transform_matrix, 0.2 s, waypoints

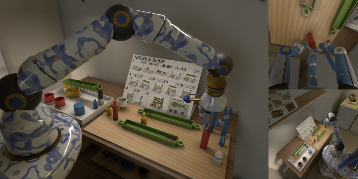R 474 -461 134, 18 -3 -98, 97 -18 18, 39, tips 0 -28 147, 24 14 147, -24 14 147. Base. Camera -151 -484 554, 78 45 -44, 50 -87 0
matrix: 0.183 0.967 0.176 0.474 0.983 -0.181 -0.028 -0.461 0.005 0.178 -0.984 0.134; gripper: 0.039; thumb: 0.000 -0.028 0.147; index: 0.024 0.014 0.147; middle: -0.024 0.014 0.147
base: 0.000 0.000 0.000

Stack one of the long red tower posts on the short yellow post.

matrix: 0.185 0.966 0.180 0.474 0.983 -0.183 -0.032 -0.461 0.002 0.182 -0.983 0.109; gripper: 0.040; middle: -0.024 0.013 0.147
